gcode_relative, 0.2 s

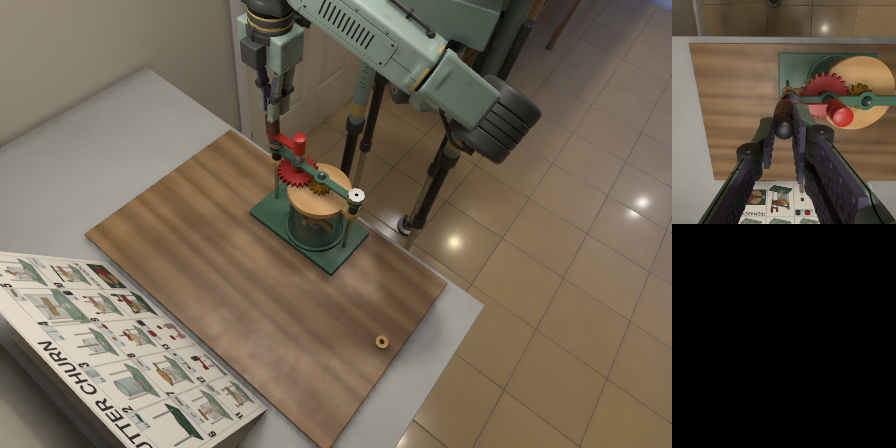R 514 -202 287, 0 0 -100, 29 96 0, 16. Base. Camera 1025 50 807, -54 -11 -84, -36 93 11

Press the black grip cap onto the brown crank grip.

G91 G1 X0.0 Y0.2 Z-2.1 A0.0 B0.0 C0.0 S8.8
